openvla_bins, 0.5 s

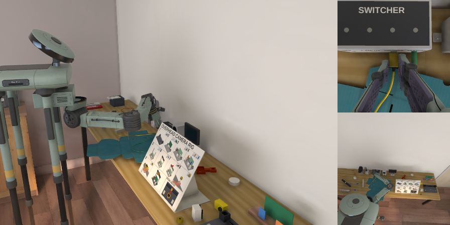R -60 119 2044, 31 84 44, 46 27 -85, 18. Base. Camera 796, 0 -95 -31

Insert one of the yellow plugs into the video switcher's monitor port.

136 127 132 130 129 124 1 128 128 128
